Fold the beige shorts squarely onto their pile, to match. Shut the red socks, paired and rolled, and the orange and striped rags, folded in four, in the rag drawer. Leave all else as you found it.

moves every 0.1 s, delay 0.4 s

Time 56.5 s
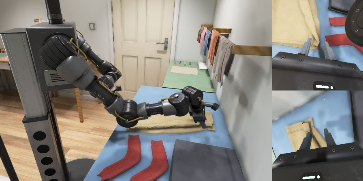C526 R585635432548586516474531408040e488615418 L488633447572567481473502404040e457610534

hold
R499497500 L499497500
R499491501e501491500 L499491500e500492500
R500483500e501482500 L500483500e499483501
R501475500e501476501 L500476500e499477501
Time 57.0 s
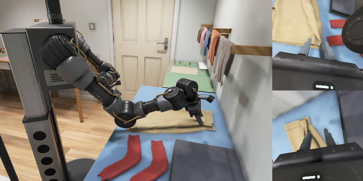C526 R582631430547588511473526407040e487615419 L488630449571567480473500404040e456611535

R500471500e501475503 L500472500e498479499
R499474501e501477502 L499474500e499479499
R500476500e501477501 L500476500e499478500
R500479500e500478500 L500479500e500477501
R500479500e499478499 L501479500e501477501
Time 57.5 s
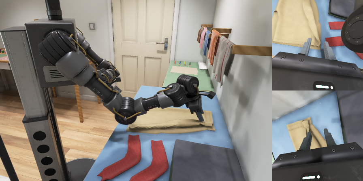C526 R582623430547587511473526407040e488607419 L488622449572567480473500404040e455603535

R499484500e498480497 L500484500e502475503
Re498488497 Le502484503
R500498500
L500500500
hold
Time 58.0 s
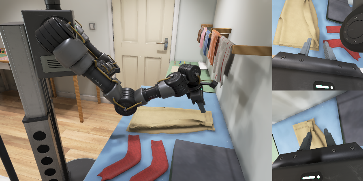C526 R581612430547587511473526407040e488596419 L488611449572567480473500404040e455592535

hold
hold
B502500496
B506500485
B512500469
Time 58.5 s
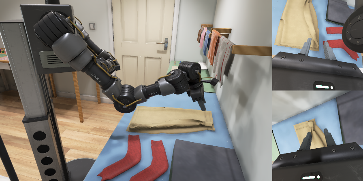C526 R582611430547588511473526407040e488595419 L488610449572567480473500404040e456591535

R501501498 B518499454
R501502497 L502501498500501500500 B523499442
B527498434
R500500499 B529498430
B529498430
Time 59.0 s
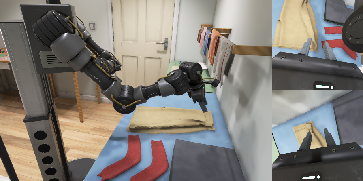C526 R582610422548587509469526408040e488594415 L489610446571567477469500405040e461591533

B527498435
B523499443
B518499456
R499498502 B512499468
B506500484
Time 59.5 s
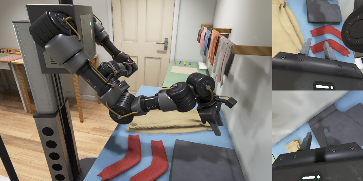C526 R580611379548588497448526419040e487595396 L496610425563567460446500416040e490590517

R500499503 L499499502
hold
hold
hold
hold
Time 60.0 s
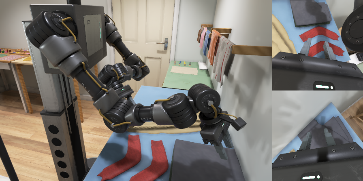C526 R574611355547588490437526427040e484594385 L497610412556567451434500425040e504591504

R503503507499496501503 L505503500501501499500
R506505514498492502504 L511506502502503498497
R508507520498489502500 L515509503502504498500
R509507521498488502503 L517510504502504498500
R509509523498486502500 L518510503503504497500
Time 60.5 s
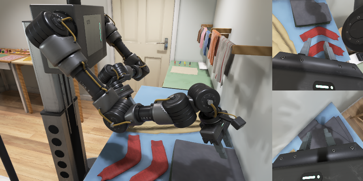C526 R574611355547588490437526427040e484594385 L497610412556567451434500425040e505590504

R508509523497486502503 L518510504504505497500
R508509524497485502500 L519511505504505497500
R508509526497485502503 L520512507503505498494
R508509527497484502500 L521512507503505498500
R507510528497484502503 L521513508504505498500
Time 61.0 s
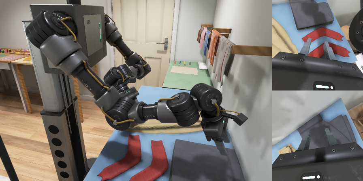C526 R578615365545589496452521415050e486593388 L505614413556567451430507429040e508590510

R507510529497483502500 L522513509504506497500
R506510530497482502503 L522513511504506498496
R505509531497482502500 L523513513505506498500
R505510532497481502504 L523514514505506498500
R504510533497481501500 L523514515505506498500
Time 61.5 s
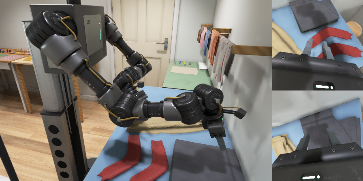C526 R582620378542591503476514404056e489591390 L515621417554568450424514436031e510589518

R503510532497481501503 L523513516505505499495
R501510533498481501500 L523514517505505500500e505495517
R501509533498480501504 L523513518505506500500
R499510533498480501500 L524513520505506500500
R499510533497480501504 L523512522505506500496
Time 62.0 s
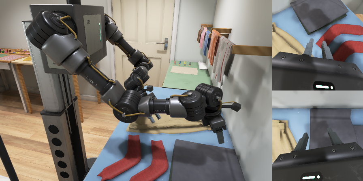C526 R584625394537592511508508401066e492588393 L526628423551570450418522446022e512588527

R497510533497480501500 L522512523505505500500
R497509533498480501503 L522511524504505501497e508489519
R495509532498480501500 L521511524504505501500
R494508531498481500504 L521510526505505501500
R493508530498481500500 L519509526504505502500
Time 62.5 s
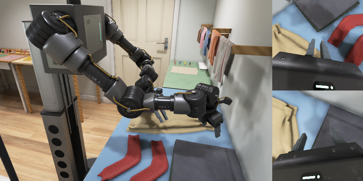C526 R584630409531593517537505407074e495585396 L537633432547574451414526455018e515585534

R492508529499481500503 L519508527504505502496
R492508528499481500500 L518508528504505502500
R491508528499481500503 L517507528504504502500
R491507527499482500500 L515506528503504503500e505487517
R490507525499482500503 L515504528503504503497
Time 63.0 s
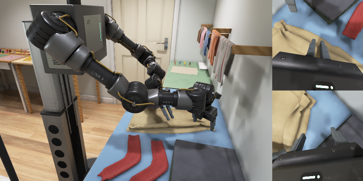C526 R582634425524594523566502425081e498582400 L547639444542578453410527465015e518580543

R489507523499483500500 L514503528503504503500
R489506522500483500503 L513503527502503503500
R489506521500484500500 L512502526502502503500
R489506520500485500503 L510501526502503503500
R489505519500486500500 L509501526
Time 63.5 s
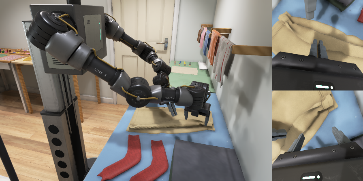C526 R577638439515595527588500452090e501578405 L556642459534583455407525474006e520573553

R489505517500486500500 L509501524501502503494
R489504516500487500500 L508500523501502503500
R489504515500487500504 L507499521501502503500
R490504513500488500500 L506499520501502502500
R491505511500490500500 L505500518500502502500
